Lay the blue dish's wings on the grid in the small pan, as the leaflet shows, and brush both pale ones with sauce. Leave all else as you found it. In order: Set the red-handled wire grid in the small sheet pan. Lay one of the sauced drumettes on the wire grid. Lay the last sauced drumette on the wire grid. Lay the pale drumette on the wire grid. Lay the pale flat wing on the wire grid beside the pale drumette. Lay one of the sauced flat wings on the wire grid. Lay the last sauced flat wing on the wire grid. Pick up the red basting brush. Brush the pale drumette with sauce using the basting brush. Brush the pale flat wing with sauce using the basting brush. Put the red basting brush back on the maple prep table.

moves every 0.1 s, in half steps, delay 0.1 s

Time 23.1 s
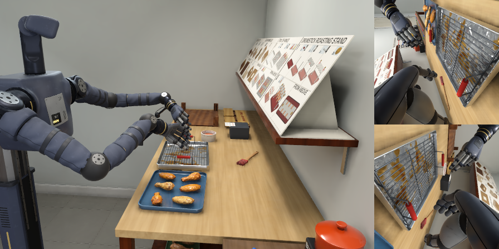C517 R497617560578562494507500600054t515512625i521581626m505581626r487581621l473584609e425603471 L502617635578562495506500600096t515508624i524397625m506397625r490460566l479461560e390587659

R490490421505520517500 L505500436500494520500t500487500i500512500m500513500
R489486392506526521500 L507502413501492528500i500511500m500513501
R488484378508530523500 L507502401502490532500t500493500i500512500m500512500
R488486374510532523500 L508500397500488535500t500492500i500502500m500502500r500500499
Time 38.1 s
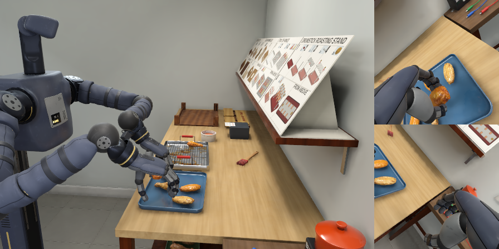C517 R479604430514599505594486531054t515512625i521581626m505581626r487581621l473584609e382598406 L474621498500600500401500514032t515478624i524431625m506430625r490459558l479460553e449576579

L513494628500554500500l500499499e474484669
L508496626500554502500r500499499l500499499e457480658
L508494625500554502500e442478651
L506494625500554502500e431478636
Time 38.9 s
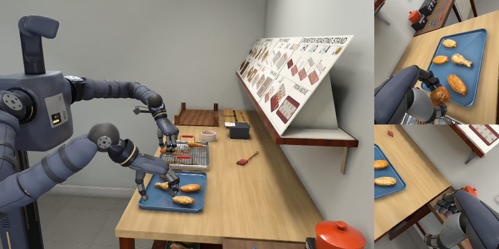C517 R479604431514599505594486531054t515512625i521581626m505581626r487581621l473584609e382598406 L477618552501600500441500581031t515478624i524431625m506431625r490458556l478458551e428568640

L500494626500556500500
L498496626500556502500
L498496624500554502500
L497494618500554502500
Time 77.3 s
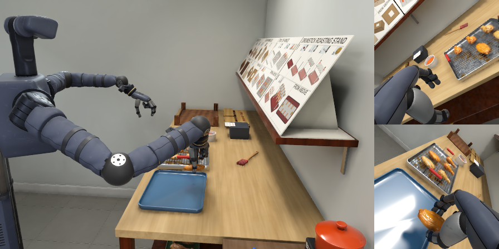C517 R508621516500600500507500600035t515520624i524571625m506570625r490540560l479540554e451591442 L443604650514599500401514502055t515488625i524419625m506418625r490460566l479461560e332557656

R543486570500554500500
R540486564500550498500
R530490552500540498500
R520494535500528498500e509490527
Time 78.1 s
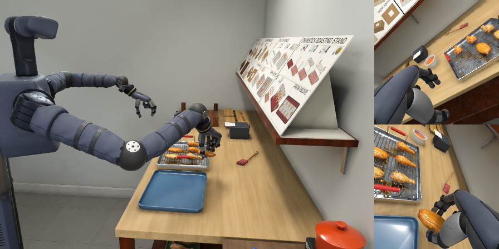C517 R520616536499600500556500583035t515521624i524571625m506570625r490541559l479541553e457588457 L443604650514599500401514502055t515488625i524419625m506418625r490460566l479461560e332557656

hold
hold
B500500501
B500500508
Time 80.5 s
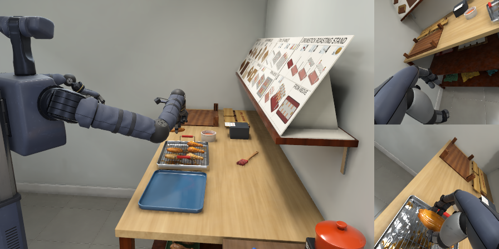C517 R487616620500600500508500600035t515521624i524571625m506570625r490541559l479541553e471588520 L364604682513599507413514453055t515488625i524419625m506418625r490460566l479461560e264557633

hold
R498520502
R495544507500498500500
R493572507
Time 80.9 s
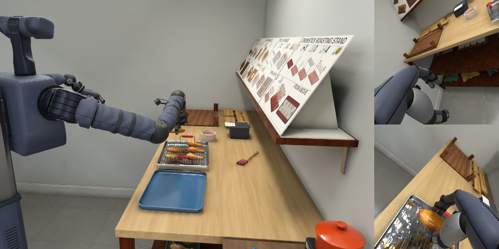C517 R487619620500600500508500600035t515521624i524571625m506570625r490541559l479541553e470588520 L364604682513599507413514453055t515488625i524419625m506418625r490460566l479461560e264557633

R495582507
R499572504
R500550500
R500524498
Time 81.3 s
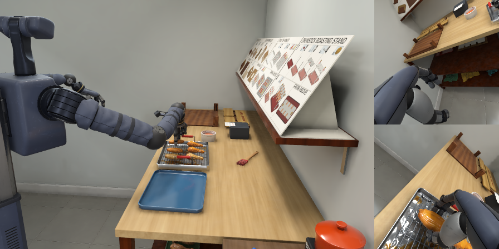C517 R486634621500600500507500600035t515521624i524571625m506570625r490541559l479541553e467595521 L364604682513599507413514453055t515488625i524419625m506418625r490460566l479461560e264557633

hold
R500498500
R500500500
hold
Lt500502500i499496501m500505499
Rt502507499i499497499r500501499 Lt499510501i496488501m499520489
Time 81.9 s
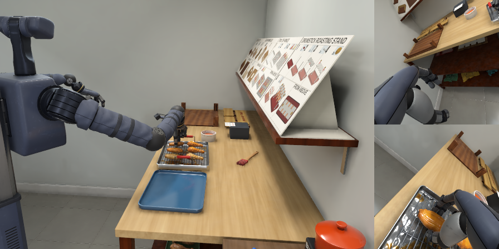C517 R486637621500600500507500600035t515521624i524571625m506570625r490541559l479541553e467596521 L364604682513599507413514453055t515488625i524418625m506418625r490460566l479461560e264557633

Lt500518500i495482500m499534471
Lt500521498i493484498m500532455
Li494487497m501518461
Lt500508498m501505482
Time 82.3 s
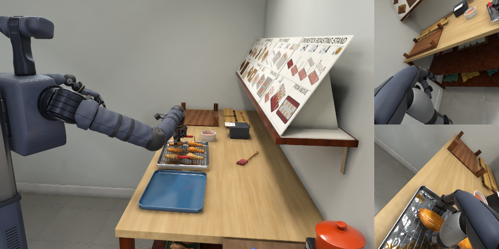C517 R486637621500600500507500600035t516521624i523571625m506570625r490542559l479541553e467596521 L364604682513599507413514453065t515507624i518400625m505455588r490460566l479461560e264557633

Rt499506499 Lm501501494
Lm500500497
hold
hold
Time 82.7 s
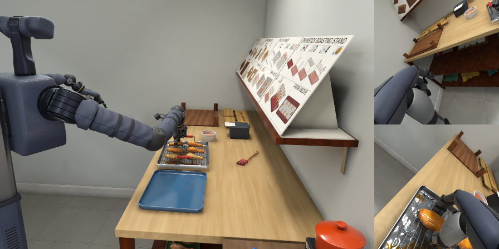C517 R486637621500600500507500600035t515521624i523571625m506570625r490542559l479541553e467596521 L364604682513599507413514453072t515512623i515394623m506457575r490460566l479461560e264557633

hold
R500498500t500505500 L500508512t500492502i500508502
Rt500502500i500499500m500499500 L501516528498498502500t500484501i500517500
R500496500t500499500i500501500m500501500 L501528549497498505500t500484499i500517498
Rt500498500i500502500m500502500 L501538565497496507500t500488496i500512493
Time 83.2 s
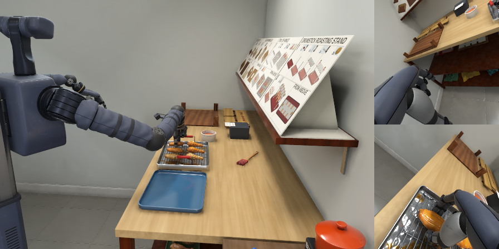C517 R486636621500600500507500600035t515520625i523571625m506570625r490542559l479541553e467596521 L364605684512599506413514453061t515505624i515402625m506456574r490460566l479461560e266558634

R500496500t500497500i500504500m500503500 L504546577497496507500t500491489i501513483
R500494500t500496500i500505500m500504500 L502548581496496509500t501489484i501511485
R500480500t500494500i500508500m500510500r500499502l500500502 L501550583496496509500t501490486i501510490
R502462498r500499505l500500503 L503548583497496507500t501488492i501508498
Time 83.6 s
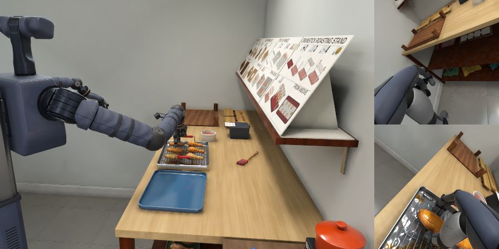C517 R486635621500600500507500600042t515517625i523575625m506573626r490542559l479541553e467596521 L364615700507600503414507450034t516489615i516423610m506456574r490460566l479461560e277561639

R505432485 L502546577497496507500t500498498i500500499
R508410468504502501500r500499505l500500503 L502540567499496506500t500495499i500504499m500500498r500500498l500499498
R517414438506506501500r500500502 L501528549499496506500i500502500m500500501r499500500l500499500
R525434410508510501500r500500502 L502518532m500500501r500500501
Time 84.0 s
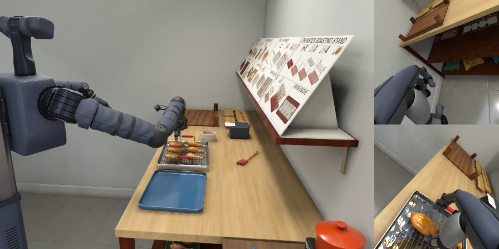C517 R487622618500600501508499600054t515512625i523580625m506582626r490541564l478541556e470592518 L364625716502600500415501448024t516481607i517427607m506456574r490460566l479461559e293566644

R530450393510510500500l500499501e525484388 L501506516t501498500m500500501r500500501l500500501
R531458389510510498500r500500501e519478381 Lt500501500
R530462393510510498500 L498498500t500498500i500503499m500500499r500500499l501500499
R527466402508510501500l501500501 Lt500501500i500501500r500501500l501500500
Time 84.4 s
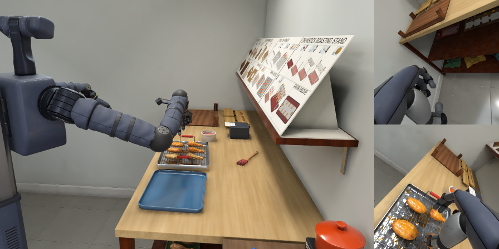C517 R493610598502600509515491599054t515512624i523581625m506582626r490541565l478540558e475588496 L365627720500600500415500447019t517477606i517430608m506456574r490460566l478460560e300568644

R521474425506508501500l501500501 Lt500497499i500503499m500500499r500500499l501500499
R515482449504504499500 Lt501499500i500499500m500500501r500500501l500501500
R508492474l500499501 Lm500500501
Ll500500501
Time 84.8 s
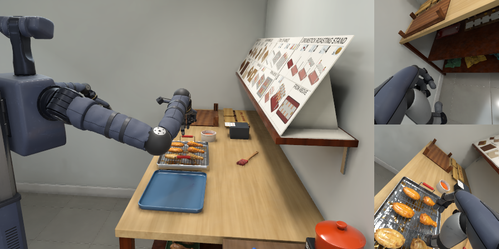C517 R497604582503599514520486597054t515512624i523581625m506582626r490540566l479540559e475583477 L364627720500600500415500447016t517476606i517432607m506457573r490460565l479461559e299568644

hold
hold
hold
R500500500500502500500 B503500493
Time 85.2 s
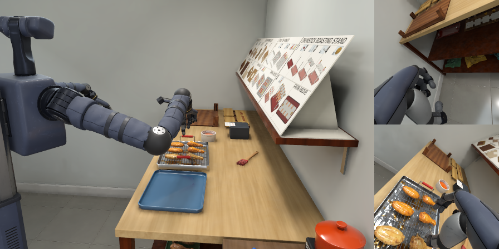C517 R497604581503599514520486597054t515512624i523581625m506582626r490540566l478539560e475583476 L364627720500600500415500447017t517476606i517431607m506457574r490460567l479461560e299568644

B509500481
R502502500 L504502499 B516500466
R506504499 L508504501 B522499454
L510502500 B527499443
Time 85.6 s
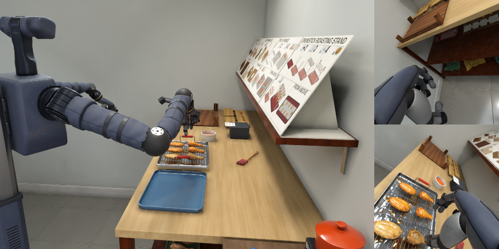C517 R502604575504599513526486596054t515512624i523581625m506582626r490540566l478539560e475583473 L376627721501600500413501451017t517476606i517431607m506457574r490460567l479461560e308568649

B531498435
R502500498 L502498500 B534498429
B536497425
L502500500 B536497424
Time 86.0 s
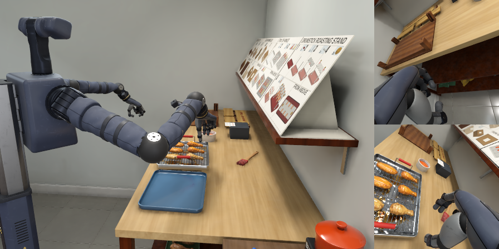C517 R520604554506599512543486589054t515512624i523581625m506582626r490540566l478539560e473582458 L424627721500600500405500469017t517476606i517431607m506457574r490460567l479461560e342568662

R502502498 B535497425
B534498431
B531498438
B526498445
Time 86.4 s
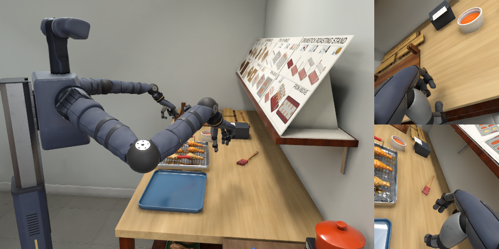C517 R535604525509599511562486577054t515512624i523581625m506582626r490540566l478539560e467582441 L478627709500600500400500490017t517476606i517431607m506457574r490460567l479461560e385568670

L496498501 B521499455
R496496501 B515499470
R496496503 L492498503 B508499483
R497496505 B503500491
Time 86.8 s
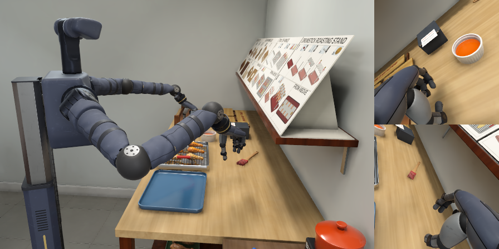C517 R541604506510599510572486568054t515512624i523581625m506582626r490540566l478539560e463582432 L509627696500600500400500503017t517476606i517431607m506457574r490460567l479461560e412568670

L492498503 B500500488
B499500476
L503498495 B500500461
R501504494 B500500449
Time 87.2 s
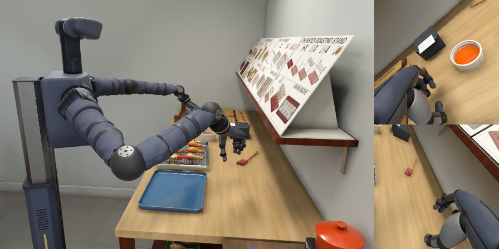C517 R539604500511599509574486565054t515512624i523581625m506582626r490540566l478539560e459583429 L515627691500600500400500508017t517476606i517431607m506457574r490460567l479461560e417568668

L505500493 B500500439
R499500496 B500500431
L500498498 B500500426
R498498498 B500500423
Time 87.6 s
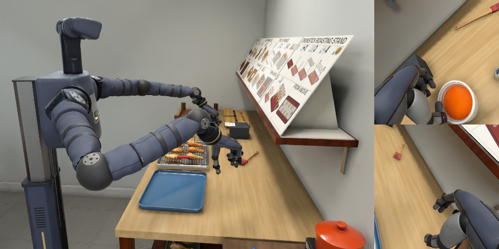C517 R530604472512599507584486552054t515512624i523581625m506582626r490540566l478539560e439583416 L540627664500600500403500525017t517476606i517431607m506457574r490460567l479461560e439568659

B500500423
B500499426
B500499431
B500499439
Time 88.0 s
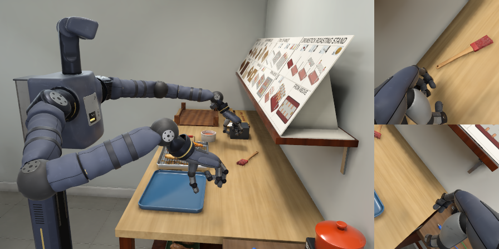C517 R511604438513599504594486532054t515512624i523581625m506582626r490540566l478539560e410582405 L564627624500600500411500546017t517476606i517431607m506457574r490460567l479461560e465568641

L499500504 B499499448
L499500504 B499499460
R501500504 L499500504 B500499472
R503500504 L499500504 B500499486
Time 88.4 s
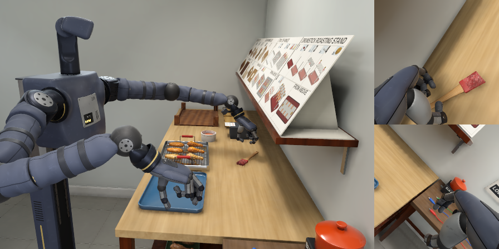C517 R494604418514599502598486516054t515512624i523581625m506582626r490540566l478539560e388582401 L575627593500600500419500559017t517476606i517431607m506457574r490460567l479461560e480568626

R505500505 L499502506
hold
hold
L500498498
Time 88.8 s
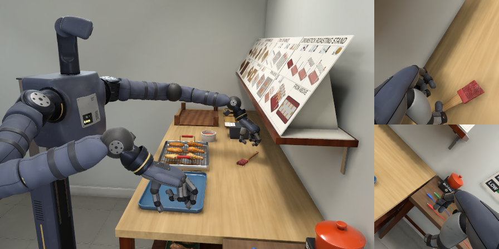C517 R491604416514599502598486514054t515512624i523581625m506582626r490540566l478539560e385583401 L576627589500600500421500561017t517476606i517431607m506457574r490460567l479461560e482568624

hold
hold
hold
L499524506500498500500 B500500500
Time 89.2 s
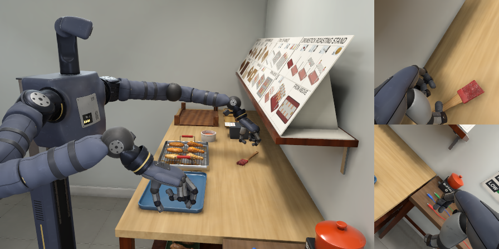C517 R491604416514599502598486514054t515512624i523581625m506582626r490540566l478539560e385583401 L576627589500600500421500561017t517476606i517431607m506457574r490460567l479461560e482568624

L500552510
L500578510500498500500
L499586506
L498572502500498500500
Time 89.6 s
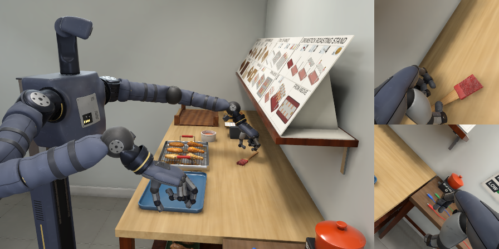C517 R491604416514599502598486514054t515512624i523581625m506582626r490540566l478539560e385583401 L576636591500600500420500560017t517476606i517431607m506457574r490460567l479461560e482573622

L500548502
L500522500
hold
Li500500501
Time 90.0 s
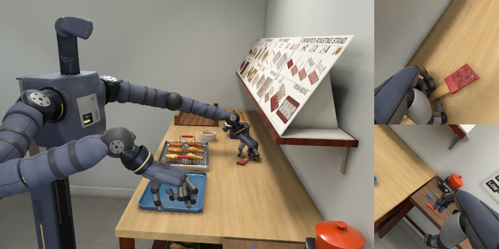C517 R491604416514599502598486514054t515512624i523581625m506582626r490540566l478539560e385583401 L576647591500600500420500559017t517476606i517431607m506457574r490460567l479461560e482579618

hold
Lt500496500i500503501
Li500504501
Lt500496500
Lt500497500i500504500
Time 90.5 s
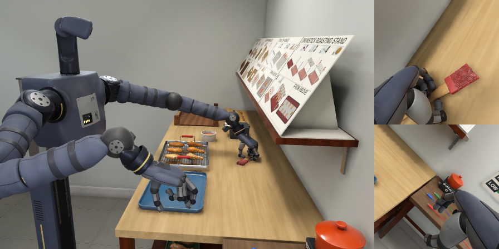C517 R491604416514599502598486514054t515512624i523581625m506582626r490540566l478539560e385583401 L576647591500600500420501559012t517473606i517433607m506457574r490460567l479461560e482579618

Li500505500
Lt500498500
Lt500498501i500502501
Lt500501500i500501500r500500499
Lt500498499i500503499m500500498r500500498l500500498
Lt501496498i501505498m500500497r500500497
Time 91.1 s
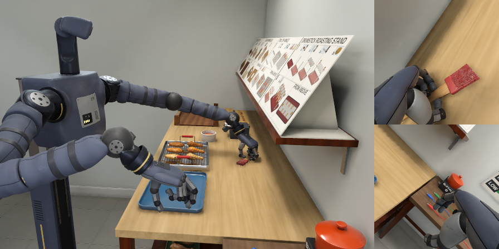C517 R491604416514599502598486514054t515512624i523581625m506582626r490540566l478539560e385583401 L576647591500600500420500559008t517470606i518437607m506457573r490460565l479461559e482579618

L498502502m500500497r500500497l501500497
L498492502t501494498i501506498m500500497r500500497
L498478500m500500497r500500497l501499497
L500454500i501506498m500500497r500500497
L500436500t500494498m500500497r500500497l500500498e498462523
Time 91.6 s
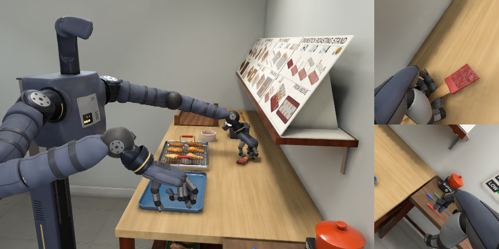C517 R491604416514599502598486514054t515512624i523581625m506582626r490540566l478539560e385583401 L575644591500600500420500559007t518469606i518438607m506457569r490460562l479460556e482578620

L500436500m500500497r500500497l500500498e499462518
L500448500e500474512
L500472500m500500497r500499497l500499498e499486506
hold
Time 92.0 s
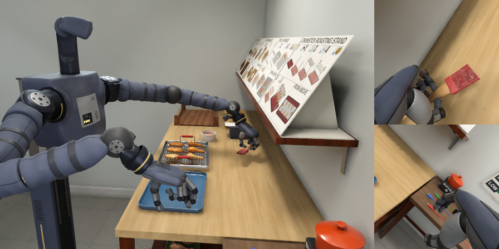C517 R491604416514599502598486514054t515512624i523581625m506582626r490540566l478539560e385583401 L576632591500600500420500559007t518469606i518438607m506457566r490460559l479460553e481571624

hold
Lm500499498r499499499l500499499
L498494500
L498476500
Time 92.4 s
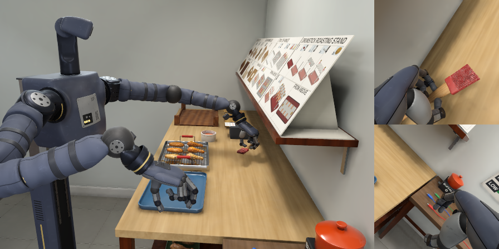C517 R491604416514599502598486514054t515512624i523581625m506582626r490540566l478539560e385583401 L576632591500600500420500559007t518469606i518438607m506456563r490459557l478459552e481571624

L496452509504498497500r500498499l500500499
L480436536513492492500
L459436566524484486500
L445450589533478480500
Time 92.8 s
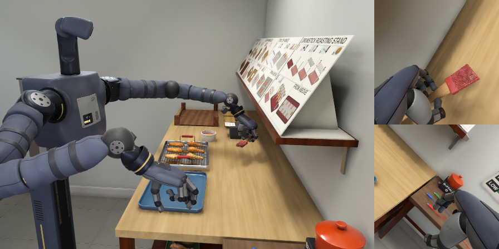C517 R491604416514599502598486514054t515512624i523581625m506582626r490540566l478539560e385583401 L573622596504600507417500556007t518469606i518438607m506455563r490457556l478458551e479566630

L438468598539476477500
L439478602543474478500
L443478602544472482500
L443478602546472484500
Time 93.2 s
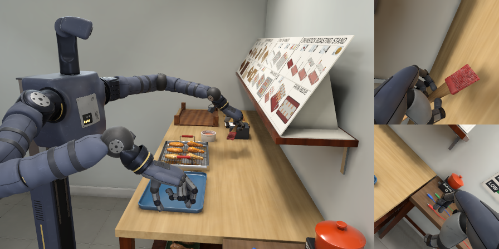C517 R491604416514599502598486514054t515512624i523581625m506582626r490540566l478539560e385583401 L561615619516592536408500540007t518469606i518438607m506455563r490457556l478458551e464559649

L443478604546474486500
L442480606547474488500
L442482608547472492500
L444482606550472493500
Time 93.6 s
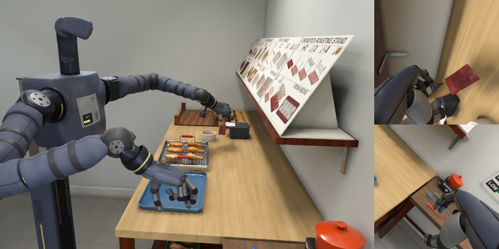C517 R491604416514599502598486514054t515512624i523581625m506582626r490540566l478539560e385583401 L549610642515573566402501522007t518469606i518438607m506455563r490457556l478458551e452559657

L448482605550472495500
L447482603549474499500
L451484600545474500500
L461486578537480502500
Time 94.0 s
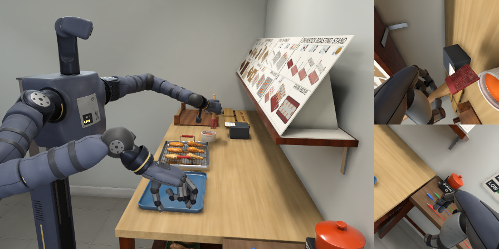C517 R491604416514599502598486514054t515512624i523581625m506582626r490540566l478539560e385583401 L537604665502545589400500503007t518469606i518438607m506455563r490457556l478458551e445560661

L473492554525486502500
L486496525513492502500
L495498507
L500498500502500500500
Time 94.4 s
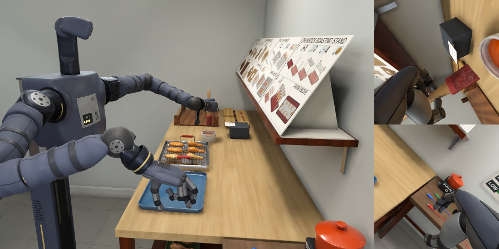C517 R491604416514599502598486514054t515512624i523581625m506582626r490540566l478539560e385583401 L532603675494531595400500494007t518469606i518438607m506455563r490457556l478458551e443561663

hold
hold
L500528500
L502554500e521502492
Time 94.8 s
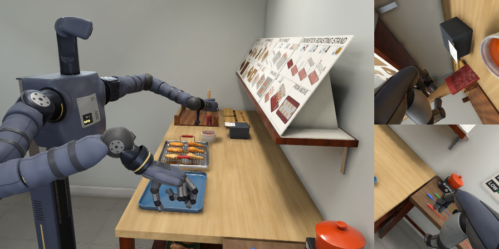C517 R491604416514599502598486514054t515512624i523581625m506582626r490540566l478539560e385583401 L532603675494531595400500494007t518469606i518438607m506455563r490457556l478458551e443561663

L503566495e526502489
L503564491
L501558492
L499548492
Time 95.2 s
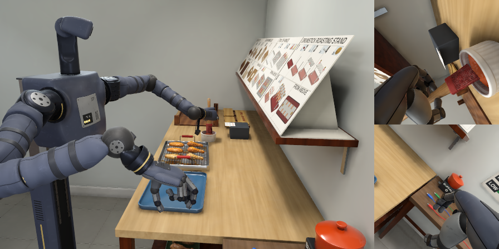C517 R491604416514599502598486514054t515512624i523581625m506582626r490540566l478539560e385583401 L532616674494531595400500494007t518469606i518438607m506455563r490457556l478458551e447562660

L499530494
L500508498
L500482502
L499464506
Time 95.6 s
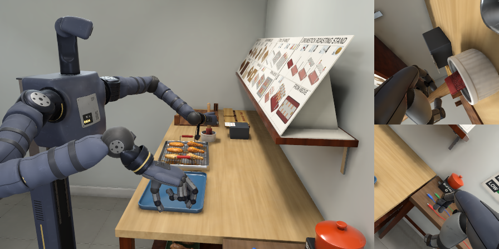C517 R491604416514599502598486514054t515512624i523581625m506582626r490540566l478539560e385583401 L532621673494531595400500494007t518469606i518438607m506455563r490457556l478458551e450563658

L497452509
L497444509
L499446506
L501456504
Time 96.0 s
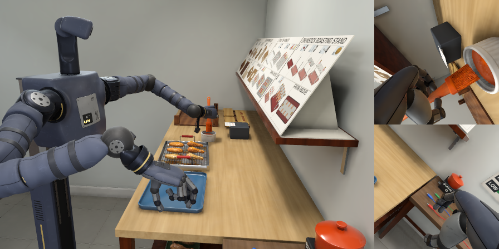C517 R491604416514599502598486514054t515512624i523581625m506582626r490540566l478539560e385583401 L532611675494531595400500494007t518469606i518438607m506455563r490457556l478458551e446561661

L500474502
hold
hold
hold
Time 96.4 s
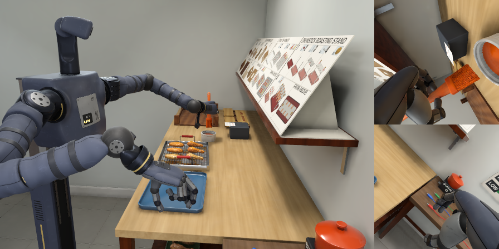C517 R491604416514599502598486514054t515512624i523581625m506582626r490540566l478539560e385583401 L532606675494531595400500494007t518469606i518438607m506455563r490457556l478458551e444561662

L493490485496506501500
L484480466490516500500
L467488439482532501500
L452502415476544502500
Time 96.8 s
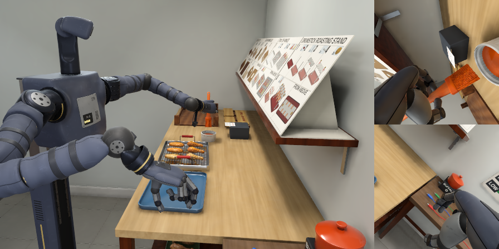C517 R491604416514599502598486514054t515512624i523581625m506582626r490540566l478539560e385583401 L530604670502536593400500502007t518469606i518438607m506455563r490457556l478458551e441560663

L446512402472550505500
L447516398469552508500e414506519
L449518395470554512500e417508513
L449518397470554514500e426506509
